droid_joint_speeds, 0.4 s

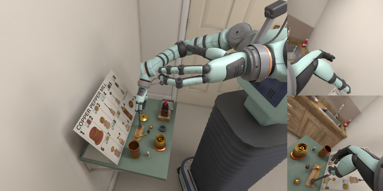R joints 44 48 -41 94 91 -66 7, 515 -155 1038, 2 7 -100, 62 78 7, 16, tips 13 26 103, 19 55 104, 5 55 104. L joints 96 77 -53 126 -154 81 -46, 481 131 1501, 64 -75 -16, -76 -65 4, 81, tips 13 10 103, 18 -89 104, 3 -89 105. Torso joints 389. Base. Camera 595 397 1686, -12 -70 -70, -98 20 -3

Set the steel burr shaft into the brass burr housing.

[-0.02, 0.02, 0.06, -0.17, 0.12, 0.04, -0.23, 0.68, -0.002, -0.016, 0.006, 0.002, 0.010, 0.003, 0.000, 0.010, 0.005, 0.00, 0.00, 0.00, 0.00, 0.00, 0.00, 0.00, 0.00, 0.000, 0.000, 0.000, 0.000, 0.000, 0.000, 0.000, 0.000, 0.000, 0.000, 0.000, 0.000, 0.000]
